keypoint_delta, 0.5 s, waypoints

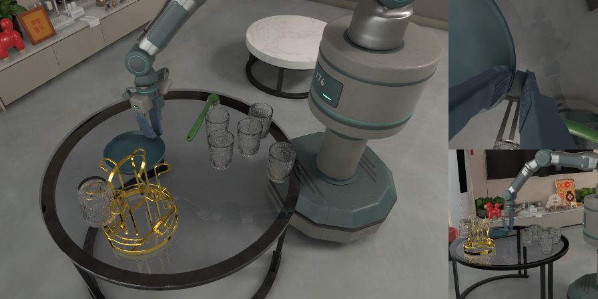R -211 743 817, 7 99 -14, 48 9 87, 17. Camera 789, 1 71 70, 100 -1 0

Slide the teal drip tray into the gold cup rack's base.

R672402450487502516485499475
